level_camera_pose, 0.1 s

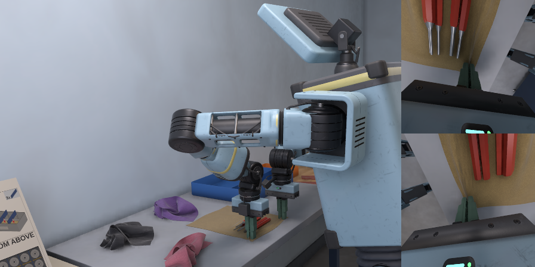R 269 520 1484, -1 100 -1, -81 0 59, 2. L 138 520 1318, 1 100 1, 78 0 -62, 2. Base. Camera 534, -1 14 99, 100 5 0
R567630621499600499419500559002 L535630579501600501578500438002 B500500500

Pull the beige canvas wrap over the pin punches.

R567629622501600499420502560003 L534629580502600500579499439002
